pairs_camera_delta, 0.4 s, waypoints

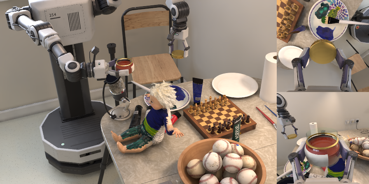R -51 -105 1604, 99 -9 6, 10 57 -82, 76. L 195 -190 1870, 2 84 54, -83 -29 48, 67. Camera 1171, -5 -82 -57

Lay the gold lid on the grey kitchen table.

R: position x=+1 y=+1 z=-2 rotation rx=+0.2 ry=+1.0 rz=+0.2 grip=-9 | L: position x=+84 y=+94 z=+106 rotation rx=+0.6 ry=+15.6 rz=+10.4 grip=-10
